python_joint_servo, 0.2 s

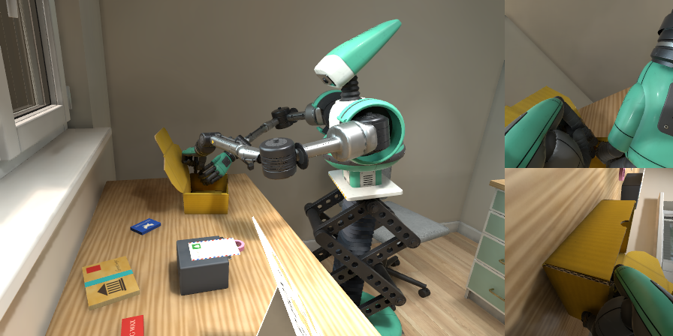R joints 82 52 -93 109 38 -27 -27, 586 -86 46, 79 -7 -61, 1 100 -10, 4, tips 11 39 121, 21 58 124, 5 59 124, -13 58 122, -28 59 110. L joints 87 23 -83 78 75 -37 3, 624 -72 92, 15 -20 -97, -58 77 -25, 0, tips 21 -44 81, 17 -47 124, 6 -43 74, -10 -40 66, -22 -39 60. Torso joints 197. Base. Camera 413 1108 495, -1 -95 -31, -100 0 5
right.servo_j([1.438, 0.907, -1.625, 1.898, 0.659, -0.466, -0.463])
right.gripper.move(0.004)
right.move_thumb(0.011, 0.039, 0.121)
right.move_index(0.021, 0.058, 0.124)
right.move_middle(0.005, 0.059, 0.124)
right.move_ring(-0.013, 0.058, 0.122)
right.move_little(-0.028, 0.059, 0.110)
left.servo_j([1.515, 0.402, -1.456, 1.366, 1.315, -0.646, 0.050])
left.gripper.move(0.000)
left.move_thumb(0.021, -0.044, 0.081)
left.move_index(0.017, -0.047, 0.124)
left.move_middle(0.006, -0.043, 0.074)
left.move_ring(-0.010, -0.040, 0.066)
left.move_little(-0.022, -0.039, 0.060)
torso.move(0.197)
base.move(0.000, 0.000, 0.000)

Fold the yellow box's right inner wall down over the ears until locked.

right.servo_j([1.438, 0.895, -1.634, 1.878, 0.670, -0.469, -0.467])
right.gripper.move(0.000)
right.move_thumb(0.020, 0.066, 0.108)
right.move_index(0.020, 0.045, 0.119)
right.move_middle(0.005, 0.053, 0.121)
right.move_ring(-0.012, 0.054, 0.120)
left.servo_j([1.498, 0.390, -1.461, 1.333, 1.332, -0.643, 0.018])
left.move_thumb(0.021, -0.045, 0.080)
left.move_index(0.016, -0.049, 0.125)
left.move_little(-0.022, -0.040, 0.060)
torso.move(0.196)
